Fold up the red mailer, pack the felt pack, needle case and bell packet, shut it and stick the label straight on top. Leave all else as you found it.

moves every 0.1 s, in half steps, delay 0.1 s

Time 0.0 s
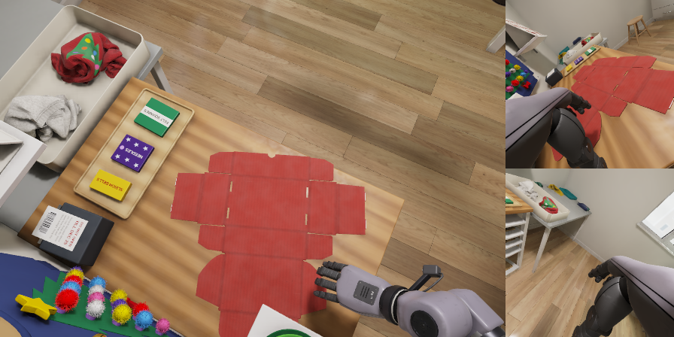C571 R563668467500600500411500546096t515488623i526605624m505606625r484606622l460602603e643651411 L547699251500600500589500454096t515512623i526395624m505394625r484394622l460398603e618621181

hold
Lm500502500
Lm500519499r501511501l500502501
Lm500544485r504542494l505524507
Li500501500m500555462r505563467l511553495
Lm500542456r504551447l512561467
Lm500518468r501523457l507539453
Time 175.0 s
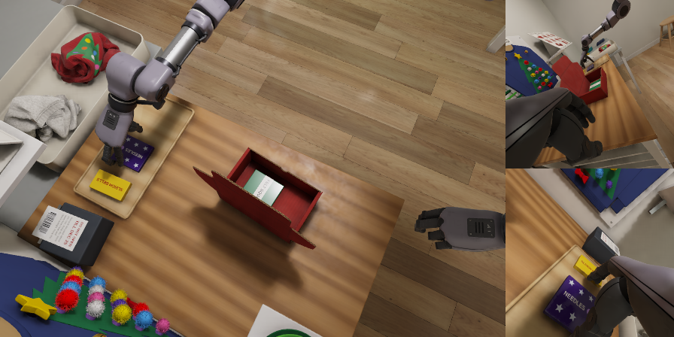C571 R411710338487599503454497411094t515491624i525598627m505602625r489540567l473538560e482656418 L590684278486599502597514482032t515477625i523430625m505430625r489460566l473462559e663660335

R500536500
R500530500
R502520501
hold
Ri501505498
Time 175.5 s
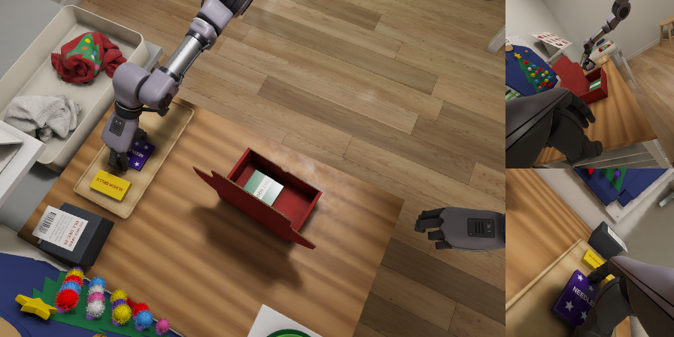C571 R411718338486599503454496411094t515491624i525598627m505602625r489540567l473538560e484658415 L590684278486599502597514482032t515477625i523430625m505430625r489460566l473462559e663660335

R500502500500498500500i501506498
Ri501507498
Ri501507497
hold
Rt500504501i500501500m500499500
Rt500508501i500497500m500495500
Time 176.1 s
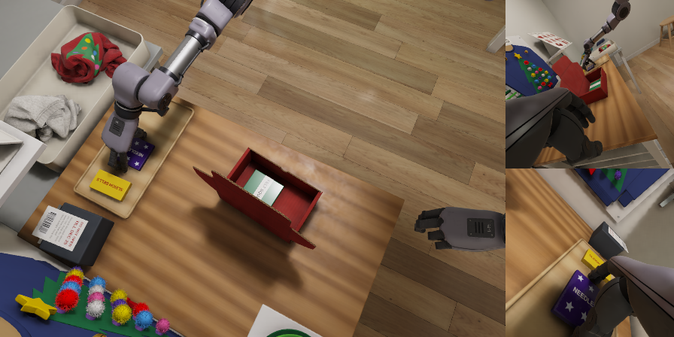C571 R411718338487599503455497411096t515491624i526602626m505602625r489540567l473538560e484658414 L590684278486599502597514482032t515477625i523430625m505430625r489460566l473462559e663660335

hold
Ri500496500m500495500
Rt500507501i500496500m500495500
Rt500507501i500496500m500495500
Ri500496500m500495500
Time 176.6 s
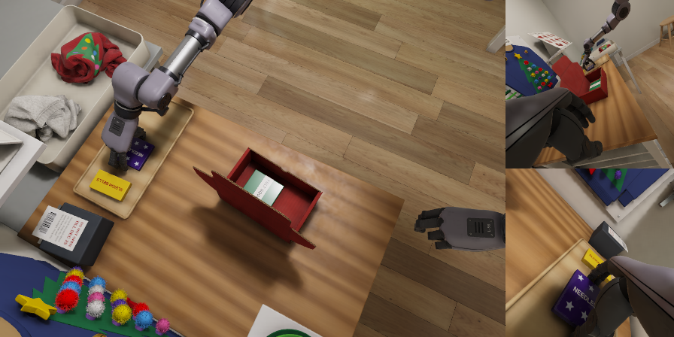C571 R411718338487599504455497411087t515494624i525597626m505596625r489540567l473538560e484658414 L590685278486599502597514482032t515477625i523430625m505430625r489460566l473462559e663660335

Ri500496500m500495500
Rt501506501i500496500m500495500
Rt501502501i500496500m500499500
Ri500496500m500501500
Rt501501500i500496500
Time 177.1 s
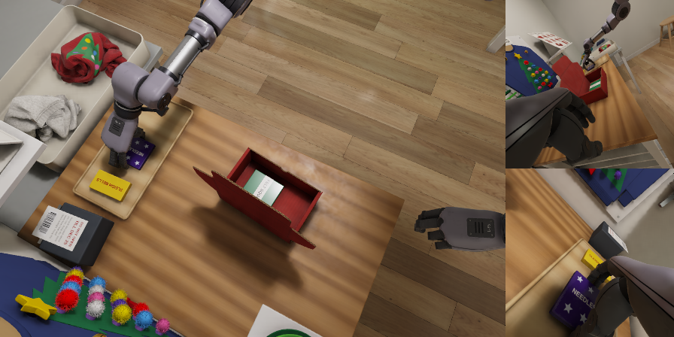C571 R410717338487599503455497411080t514496624i525591626m505591625r489540567l473538560e484658414 L590684278486599502597514482032t515477625i523430625m505430625r489460566l473462559e663660335

Rt501503501i500499500m500499500
Rt501510501i500498500m500495499r500500498l500500498
Rt501516502i500495501m500493500r500500497
Rt501517502i500494501m500493500l500500497
R500500500t501517501i500493500r500500497
R500488500m500493499r500500497l500500498
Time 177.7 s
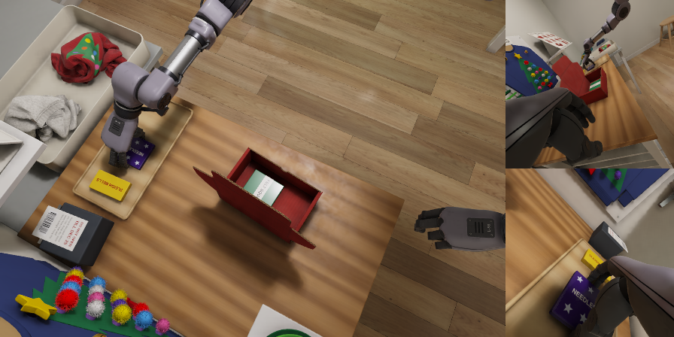C571 R410717338487599504455497411078t514497625i524590626m505590626r489540564l473538557e484658414 L590684278486599502597514482032t515477625i523430625m505430625r489460566l473462559e663660335

R500472500l500500498
R500454500t501515501m500492499r500500497l500500498
R500442500
R500436500r500501497l500501498
R500440500
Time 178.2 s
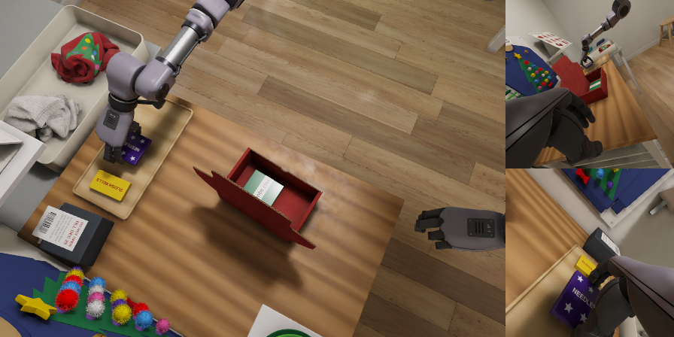C571 R411707338486599503455496411077t514498624i524590625m505590625r489540559l473538555e482656418 L590684278486599502597514482032t515477625i523430625m505430625r489460566l473462559e663660335

R500464500
R500488500r500501498l500501498
hold
hold
R554490524500486500500r500501499l500501499
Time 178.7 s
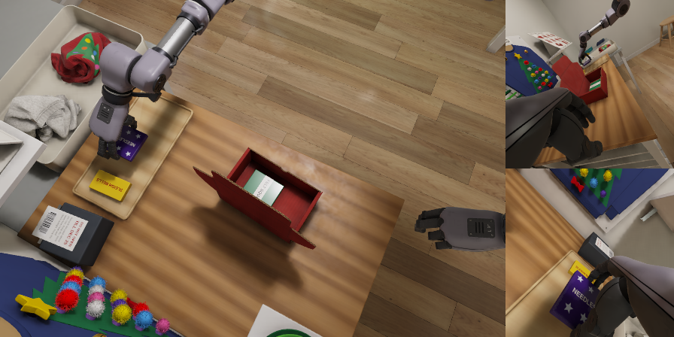C571 R411701338486599503455497411077t514498624i524590625m505590625r488542556l472539552e479654421 L590684278486599502597514482032t515477625i523430625m505430625r489460566l473462559e663660335

R609482544500470500500
R639482553500460500500
R631482539500460500500
R621480521501460498500
R617484512499460497500
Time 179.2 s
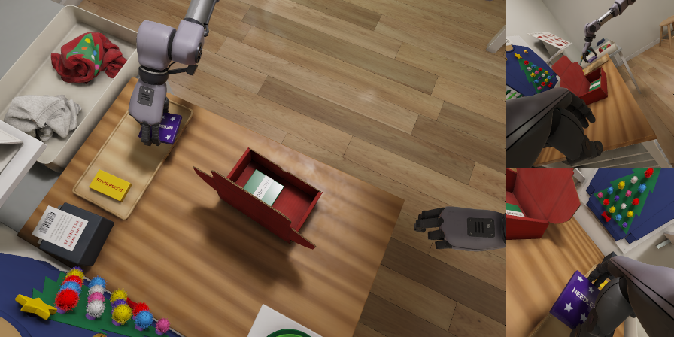C571 R438697346485599499481496402077t514498624i524590625m505590625r488543556l472540551e482649443 L590684278486599502597514482032t515477625i523430625m505430625r489460566l473462559e663660335

R612486501499460497500
R606490493501460498500
R603492479501460498500
R594494469499460497500
R585496454499452497500
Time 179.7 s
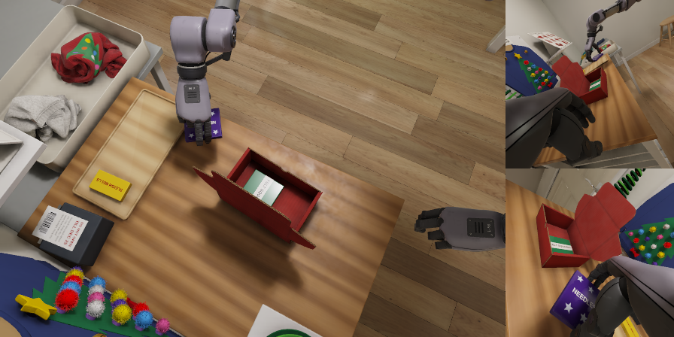C571 R465694344486599495515497401077t514498624i524590625m505590625r488543556l472540551e491652447 L590684278486599502597514482032t515477625i523430625m505430625r489460566l473462559e663660335

R577500440501442498500
R570500421500438500500
R566500409500436500500
R565500404501434498500
R563502405501438498500
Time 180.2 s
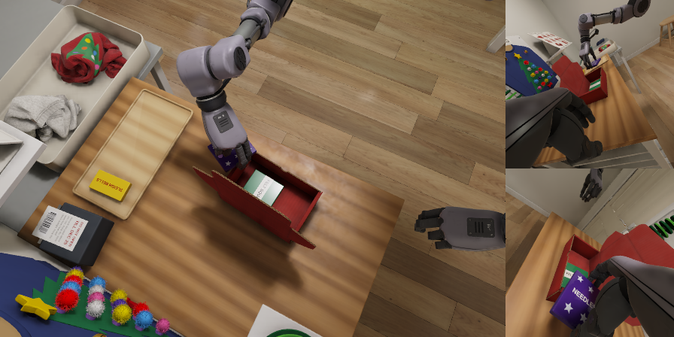C571 R484694326491599489563497422077t514498624i524590625m505590625r488543556l472540551e508668419 L590685279486599502597514482032t515477625i523430625m505430625r489460566l473462559e663660335

R569514416498456499500
R573530428498472499500
R551554459500488500500
R521572485502496501500
R503580499
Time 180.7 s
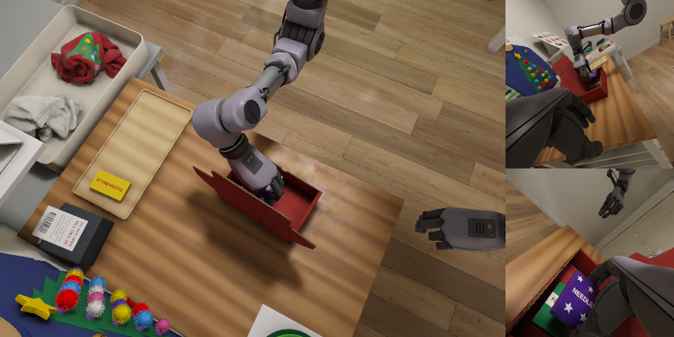C571 R499702308495599486583496444077t514498624i524590625m505590625r488543556l472540551e524668389 L591684278486599502597514482032t515477625i523430625m505430625r489460566l473462559e663660335

R500570500
R500550500
R499530502
hold
R500504500
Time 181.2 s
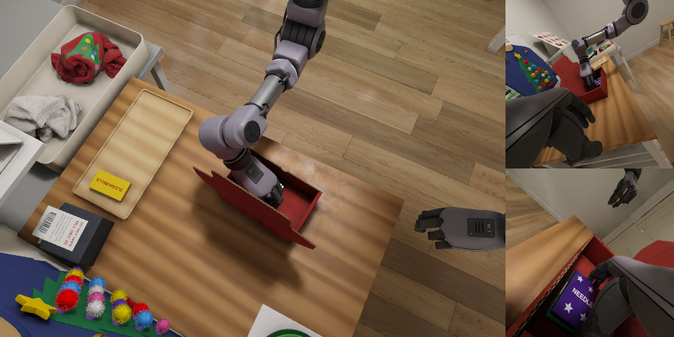C571 R499715308495599487583497444077t514498624i524590625m505590625r488543556l472540551e525669390 L590684278486599502597514482032t515477625i523430625m505430625r489460566l473462559e663660335

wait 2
Rt501511501i500495500m500494499
Rt500504500i500498500m500498500
Rt500499500i500501500m500501500
hold
Ri500501500m500501500
Rt500500501i500501500m500501500
Rt500498500i500503500m500503500
Rt501494499i501507500m500508500r500499503l500499502
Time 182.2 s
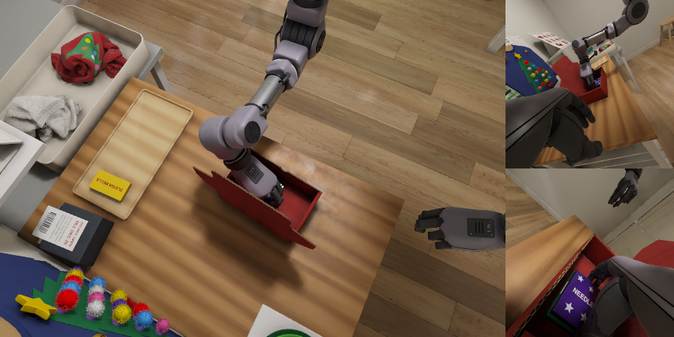C571 R499716308495599487583497444082t514495624i525592625m505592625r488543556l472540551e525669390 L590684278486599502597514482032t515477625i523430625m505430625r489460566l473462559e663660335

Rt501492498i501510500m500511500r500498506l500499504
Rt501494499i501506500r500498508l500499504
Rt501498500i500503500l500499505
Rt500502501i500502500r500499504l500499504
R500498500t500503501l500499504
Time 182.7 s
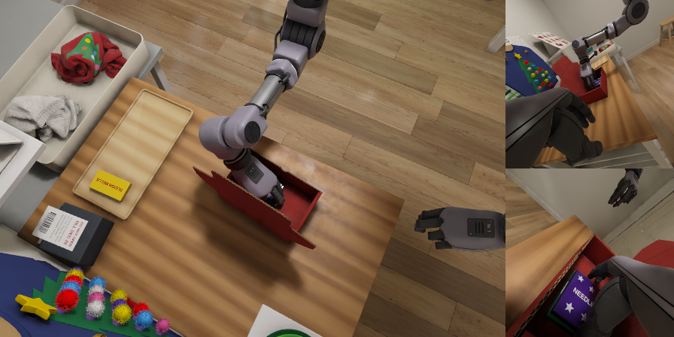C571 R499716308495599487583497444096t515488623i526602625m505603625r489540564l473539556e525669390 L590684278486599502597514482032t515477625i523430625m505430625r489460566l473462559e663660335

Rr500500502
hold
hold
R500492500
R500466500
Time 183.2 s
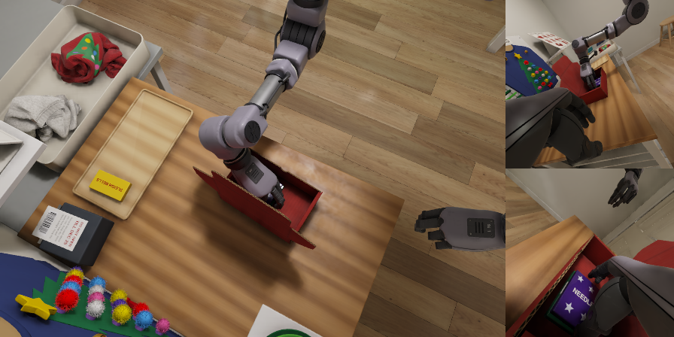C571 R499715308495599487583497444096t515491624i526604625m505603625r489540566l473538559e525669390 L590684278486599502597514482032t515477625i523430625m505430625r489460566l473462559e663660335

R499436502
R496416502
R490412505
R468430525500504500500
R450454542501506498500
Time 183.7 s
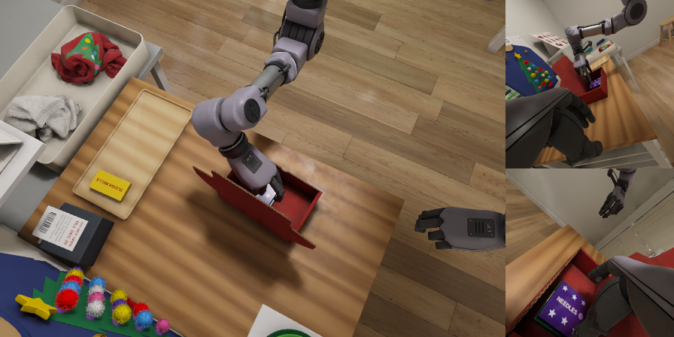C571 R498697309495599486583497444096t515491624i526604625m505603625r489540566l473538559e524668389 L590684278486599502597514482032t515477625i523430625m505430625r489460566l473462559e663660335

R458480537501506498500
R483494516
hold
hold
R479502538499526502500t500503500i500499500m500498500
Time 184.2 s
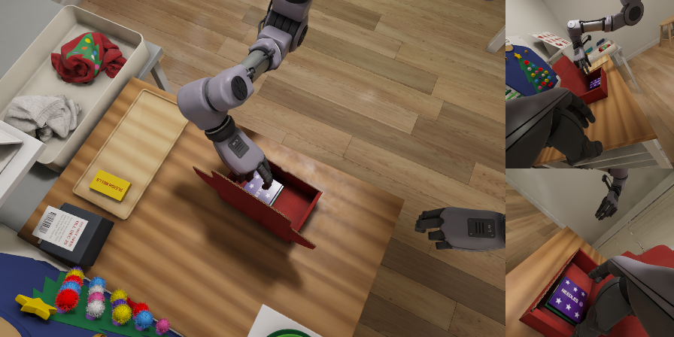C571 R492693315495599487580496441096t515491624i526604625m505604625r489540566l473538559e515669396 L590684278486599502597514482032t515477625i523430625m505430625r489460566l473462559e663660335

R458500575498552503500t500506500i500495500m500495500
R446502594496566502500t500506500i499492500m500494500
R442500579494568501500t500506500i500495500m500494500
R435500559494562501500i500495500m500495500
R423500544496554502500t500506501
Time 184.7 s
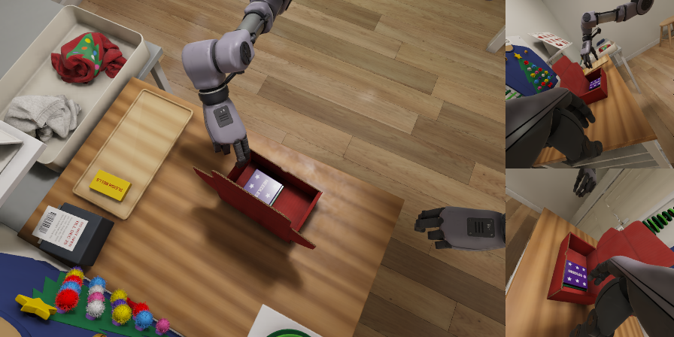C571 R480693332487599488544495411083t515498624i525596625m505597625r489540566l473538559e509667424 L590684278486599502597514482032t515477625i523430625m505430625r489460566l473462559e663660335

R405500524498544503500t500513501i500493501m500494500r500500498l500500498
R387500503500534504500t500501500i500499500m500499500r500499500l500499500
R368500482501532503500t500497499r500500501
R354500466499530502500t500493499r500500501l500500501
R348500453498530503500
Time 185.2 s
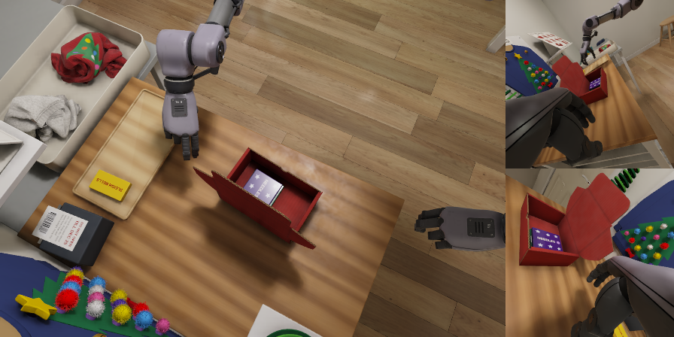C571 R452693335483598493511495401076t515502624i525592626m505593625r489540566l473537559e492658436 L590685278486599502597514482032t515477625i523430625m505430625r489460566l473462559e663660335

R343502445500530504500
R351504440500530504500
R358504438500532504500
R377504440500530504500
R397504446500530504500
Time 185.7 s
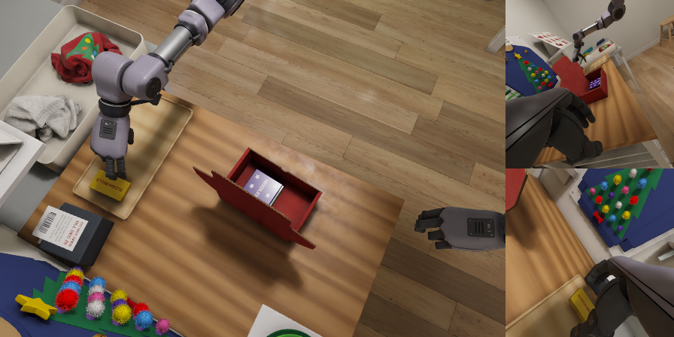C571 R413694322479598497483494402078t515500624i525593625m505594625r489540566l473538559e479655411 L590684278486599502597514482032t515477625i523430625m505430625r489460566l473462559e663660335

R425506458500530504500
R454508472500528504500
R480518483501518503500
R495526492
R502520497
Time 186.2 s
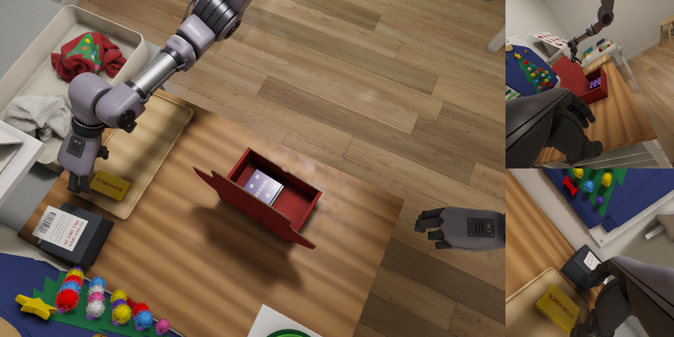C571 R398697315478597502463493407078t515500624i525593625m505594625r489540566l473538559e476651391 L590684278486599502597514482032t515477625i523430625m505430625r489460566l473462559e663660335

hold
hold
hold
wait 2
R502500501
hold
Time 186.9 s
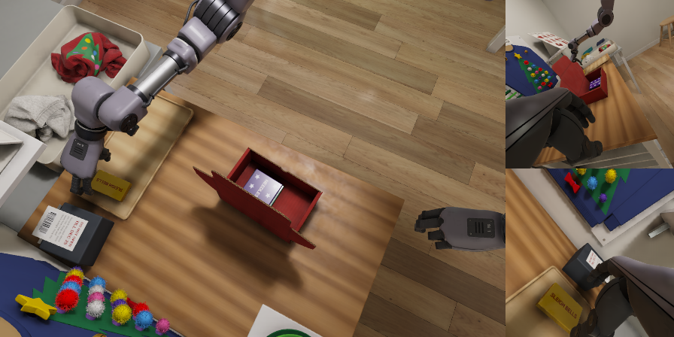C571 R398698314477597502463493407078t515500624i525593625m505594625r489540566l473538559e477651390 L590684278486599502597514482032t515477625i523430625m505430625r489460566l473462559e663660335

R502500501
hold
hold
R500526500
R500550500500502500500
R500560500500504500500
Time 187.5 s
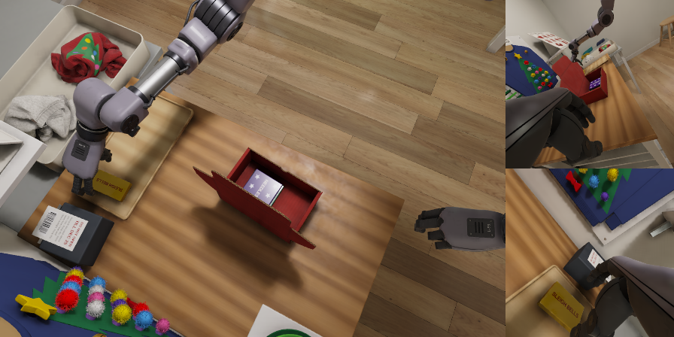C571 R398702315477597502463493407078t515500624i525593625m505594625r489540566l473538559e478651390 L590684278486599502597514482032t515477625i523430625m505430625r489460566l473462559e663660335

R500552500
R498546499
R500542500
R500538500
R500530500
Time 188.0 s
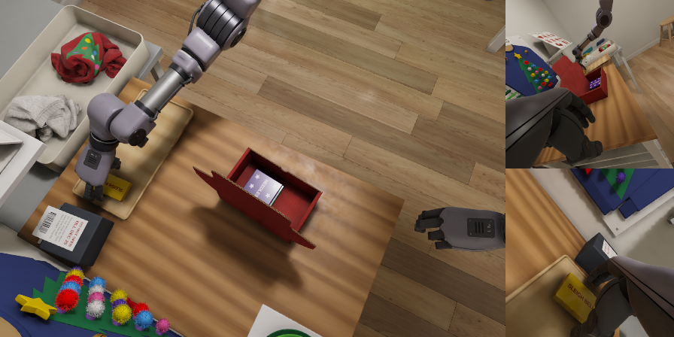C571 R398714315477597502461493408078t515500624i525593625m505594625r489540566l473538559e479651385 L590684278486599502597514482032t515477625i523430625m505430625r489460566l473462559e663660335

R500518500
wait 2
Rt500502501
Rt500504501i500498500m500498500
Rt500507500i500495500m500495500
Rt500505500m500495500
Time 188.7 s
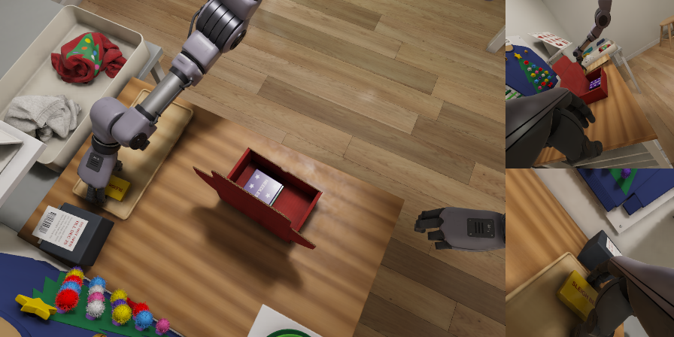C571 R398717314477597503461493408079t515499624i525592625m505593625r489540566l473538559e479650383 L590684278486599502597514482032t515477625i523430625m505430625r489460566l473462559e663660335

Rt500505500i500495500m500495500
Rt500507500i500495500m500495500
Ri500495500m500495500
Rt501507500i500495500m500495500
Rt501508501i500495500m500495500
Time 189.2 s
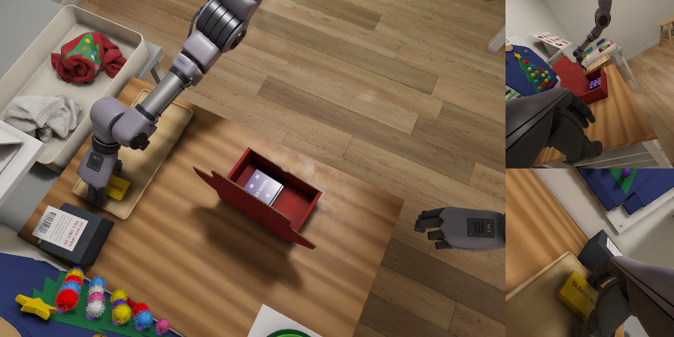C571 R398717315477597503461494408068t514502624i524585625m505585625r489540566l473538559e479650383 L590685278486599502597514482032t515477625i523430625m505430625r489460566l473462559e663660335

Ri500495500m500495500
Rt501508501i500495500m500495500
Rt501506500i500495500m500495500
Ri500495500m500495500
Rt501506500i500495500m500495500
